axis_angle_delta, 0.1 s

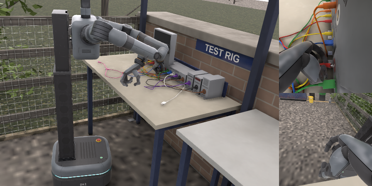R 278 -436 991, 4 -47 -88, -97 19 -15, 18, tips 17 23 108, 26 71 109, 6 44 75, -13 40 67. L 664 140 859, 55 3 -83, 55 -77 33, 0, tips 12 -38 108, 25 -54 110, 6 -45 64, -14 -43 57. Base. Camera -25 -1766 1568, 24 88 -41, 97 -23 7

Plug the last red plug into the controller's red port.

right position: 0.1 0.0 -0.1; rotation: 0.18 0.98 0.07 0.1; gripper: 1.8; thumb: 0.0 0.0 0.0; index: 0.0 0.0 0.0; middle: 0.0 0.0 0.0; ring: 0.0 0.0 0.0
left position: 0.3 -0.1 -0.4; rotation: -0.01 0.94 0.33 0.1; gripper: 0.0; thumb: 0.7 -1.2 -0.6; index: -0.1 1.3 -0.8; middle: 0.0 0.0 -0.1; ring: 0.0 0.0 0.0
base: 0.0 0.0 0.0
